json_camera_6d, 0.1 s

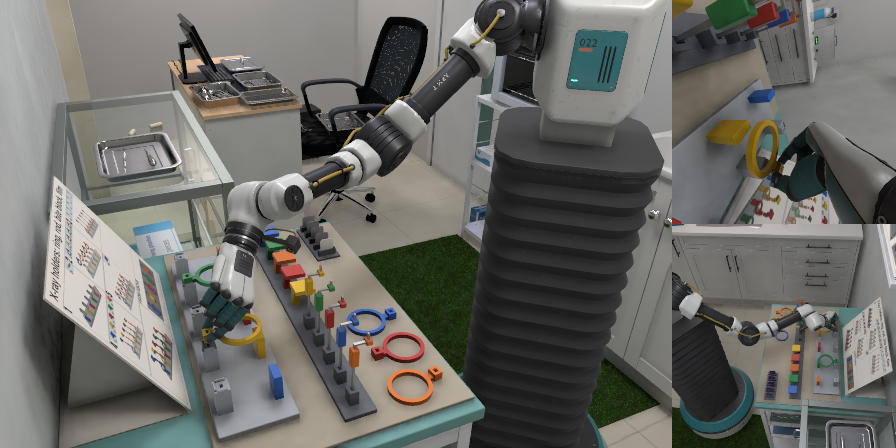R -203 172 918, -58 80 13, 39 42 -82, 5, tips 16 32 124, 16 60 126, 7 45 63, -10 43 56, -22 42 51. Base. Camera 686, -1 -88 -48
{"arm": {"position": [-0.203, 0.172, 0.918], "rotation": [0.714, 0.425, 0.556, 0.392, 0.416, -0.821], "gripper": 0.005, "thumb": [0.016, 0.032, 0.124], "index": [0.016, 0.060, 0.126], "middle": [0.007, 0.045, 0.063], "ring": [-0.010, 0.043, 0.056], "little": [-0.022, 0.042, 0.051]}, "base": [0.000, 0.000, 0.000]}

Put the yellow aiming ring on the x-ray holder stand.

{"arm": {"position": [-0.203, 0.173, 0.922], "rotation": [0.707, 0.428, 0.563, 0.401, 0.414, -0.817], "gripper": 0.000, "thumb": [0.017, 0.046, 0.120], "index": [0.018, 0.046, 0.121], "middle": [0.007, 0.045, 0.063], "ring": [-0.010, 0.044, 0.055], "little": [-0.021, 0.042, 0.052]}, "base": [0.000, 0.000, 0.000]}
